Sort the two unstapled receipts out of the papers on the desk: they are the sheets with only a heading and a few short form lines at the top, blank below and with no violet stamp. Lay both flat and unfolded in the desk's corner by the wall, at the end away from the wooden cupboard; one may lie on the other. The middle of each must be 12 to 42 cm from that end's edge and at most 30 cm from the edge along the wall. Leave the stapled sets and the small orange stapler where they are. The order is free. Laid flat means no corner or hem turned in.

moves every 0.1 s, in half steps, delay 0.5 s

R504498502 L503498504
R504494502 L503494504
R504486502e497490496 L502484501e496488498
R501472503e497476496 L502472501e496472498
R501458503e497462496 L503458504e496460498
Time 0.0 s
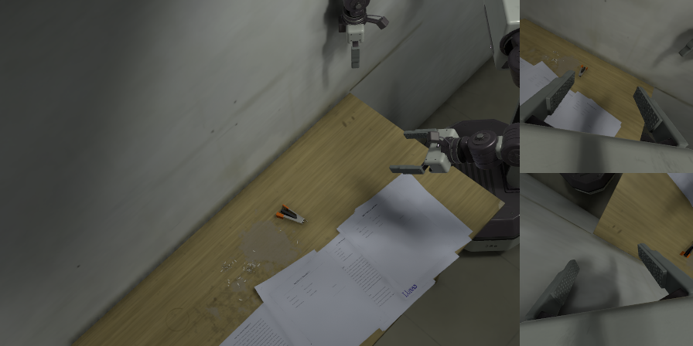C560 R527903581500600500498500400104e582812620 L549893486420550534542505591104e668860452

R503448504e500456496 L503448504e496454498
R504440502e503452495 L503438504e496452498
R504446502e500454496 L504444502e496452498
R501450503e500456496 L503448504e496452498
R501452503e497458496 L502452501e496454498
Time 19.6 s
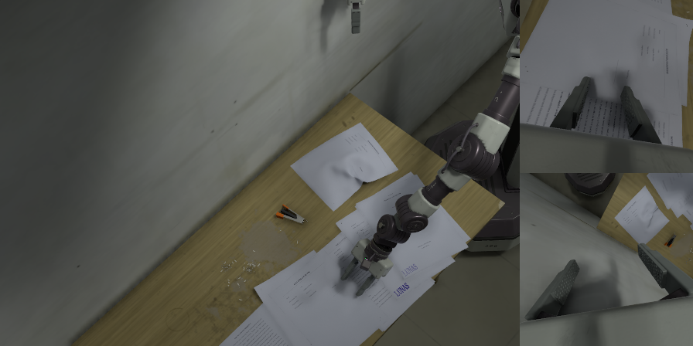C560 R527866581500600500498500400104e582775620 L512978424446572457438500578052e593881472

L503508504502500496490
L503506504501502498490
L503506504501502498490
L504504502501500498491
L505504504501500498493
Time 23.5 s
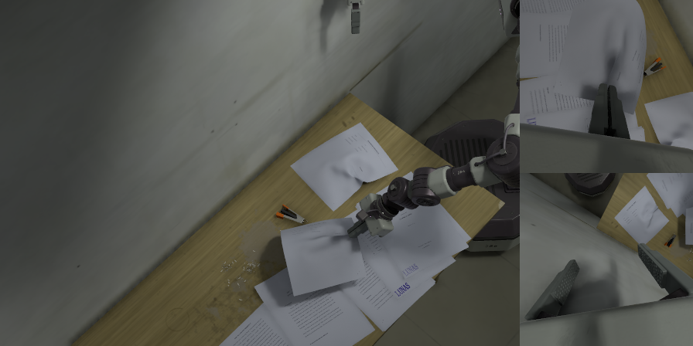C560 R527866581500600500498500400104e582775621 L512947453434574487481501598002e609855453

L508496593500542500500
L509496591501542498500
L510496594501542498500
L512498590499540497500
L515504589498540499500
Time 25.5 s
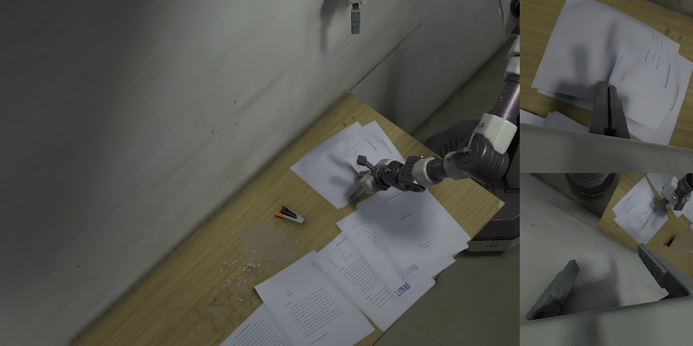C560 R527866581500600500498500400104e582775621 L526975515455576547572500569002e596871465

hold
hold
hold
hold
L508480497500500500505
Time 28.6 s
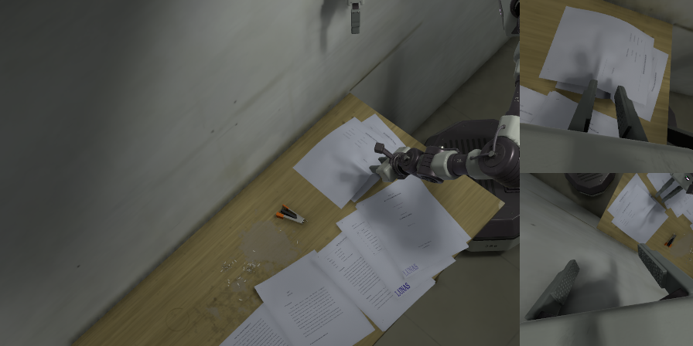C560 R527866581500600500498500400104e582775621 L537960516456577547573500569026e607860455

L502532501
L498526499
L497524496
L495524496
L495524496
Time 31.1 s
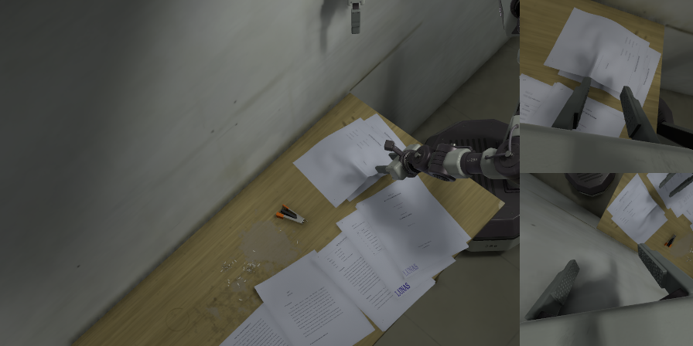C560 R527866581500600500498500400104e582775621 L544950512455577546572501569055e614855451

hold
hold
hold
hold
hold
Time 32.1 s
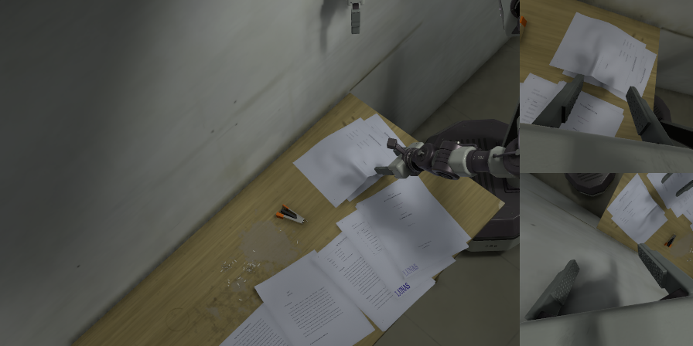C560 R527866581500600500498500400104e582775621 L545946510455577546573501569073e618851449

done
